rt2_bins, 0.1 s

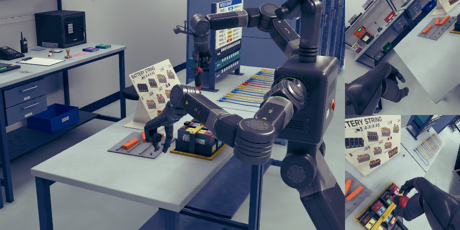R 496 -227 310, -6 31 -95, 18 -93 -31, 37, tips 15 21 124, 24 72 125, 6 73 125, -10 42 56, -22 42 51. L 366 372 201, 0 0 -100, -99 17 0, 6, tips 16 -32 124, 16 -62 126, 6 -43 74, -10 -40 66, -22 -39 59. Base. Camera -306 1658 792, 42 -85 -31, -90 -44 0

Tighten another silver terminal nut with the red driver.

0 129 129 128 128 127 169 154 128 128 128 128 128 128 128 128 128 128 128 128 128 128 130 128 128 128 128 128 128 239 128 128 128 128 128 128 128 128 128 128 128 128 128 128 128 128 128 128
